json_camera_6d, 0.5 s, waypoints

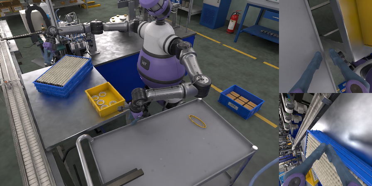R -620 -211 1266, -11 99 -10, 19 12 98, 0. L -40 153 1063, -18 64 75, -41 -74 53, 22. Camera 1699, 0 -77 -64
{"right": {"position": [-0.620, -0.211, 1.266], "rotation": [-0.976, -0.090, 0.196, 0.186, 0.116, 0.976], "gripper": 0.000}, "left": {"position": [-0.040, 0.153, 1.063], "rotation": [-0.893, 0.211, -0.398, -0.411, -0.743, 0.528], "gripper": 0.022}}

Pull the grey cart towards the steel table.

{"right": {"position": [-0.620, -0.211, 1.266], "rotation": [-0.977, -0.088, 0.196, 0.186, 0.116, 0.976], "gripper": 0.000}, "left": {"position": [-0.132, 0.194, 1.036], "rotation": [-0.891, 0.206, -0.404, -0.413, -0.739, 0.532], "gripper": 0.022}}
